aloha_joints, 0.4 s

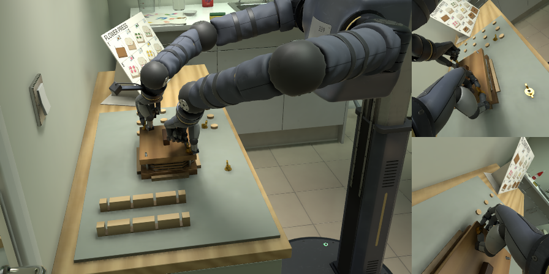R joints 77 8 -88 69 53 -113 135, 593 -91 73, 0 1 -100, 20 -98 0, 10, tips 13 29 106, 18 65 108, 7 43 74, -10 40 66, -21 39 59. L joints 99 39 -121 104 109 -29 -26, 488 73 73, 0 0 -100, -22 97 0, 7, tips 22 -31 106, 18 -64 108, 6 -44 67, -10 -40 59, -21 -39 54. Torso joints 706. Base. Camera 594 1087 635, -13 -88 -46, -99 17 -3
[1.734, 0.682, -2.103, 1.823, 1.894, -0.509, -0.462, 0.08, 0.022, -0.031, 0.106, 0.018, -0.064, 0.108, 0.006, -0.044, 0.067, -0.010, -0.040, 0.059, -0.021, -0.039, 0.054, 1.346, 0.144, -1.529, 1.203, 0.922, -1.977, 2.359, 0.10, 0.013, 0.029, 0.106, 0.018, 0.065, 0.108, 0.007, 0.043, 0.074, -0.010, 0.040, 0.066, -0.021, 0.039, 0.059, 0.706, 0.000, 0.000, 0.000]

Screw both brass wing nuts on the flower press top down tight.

[1.888, 0.621, -2.308, 1.919, 1.472, -0.345, 0.258, 0.10, 0.021, -0.029, 0.107, 0.018, -0.066, 0.108, 0.006, -0.044, 0.069, -0.010, -0.040, 0.061, -0.021, -0.040, 0.055, 1.345, 0.135, -1.529, 1.185, 0.921, -1.980, 2.364, 0.00, 0.018, 0.036, 0.104, 0.019, 0.058, 0.105, 0.007, 0.043, 0.069, -0.010, 0.040, 0.061, -0.020, 0.040, 0.055, 0.706, 0.000, 0.000, 0.000]
